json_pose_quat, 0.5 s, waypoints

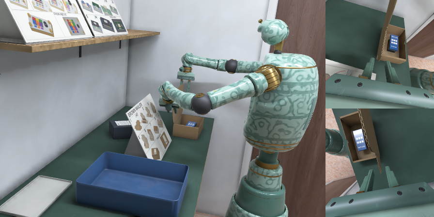R 614 -208 1048, -6 21 -98, 98 20 -2, 33. L 540 130 999, 12 -69 -71, -98 -20 4, 31. Base. Camera -154 1709 1499, 41 -87 -27, -89 -45 8
{"right": {"position": [0.614, -0.208, 1.048], "rotation": [0.092, -0.628, -0.770, -0.061], "gripper": 0.033}, "left": {"position": [0.540, 0.130, 0.999], "rotation": [0.253, 0.721, -0.579, 0.284], "gripper": 0.031}, "base": [0.000, 0.000, 0.000]}

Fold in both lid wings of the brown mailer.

{"right": {"position": [0.610, -0.201, 1.007], "rotation": [0.092, -0.628, -0.770, -0.060], "gripper": 0.000}, "left": {"position": [0.544, 0.100, 0.967], "rotation": [0.253, 0.719, -0.580, 0.286], "gripper": 0.000}}
